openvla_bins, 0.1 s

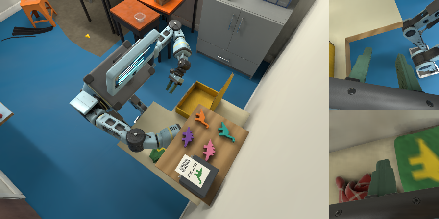R 274 263 1098, 55 68 49, -60 73 -34, 0. L 33 -137 1336, -49 83 27, -51 -52 69, 40. Base. Camera 1936, -3 -46 -89

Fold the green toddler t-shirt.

128 132 133 128 128 128 0 128 128 128 128 128 128 93 128 128 128
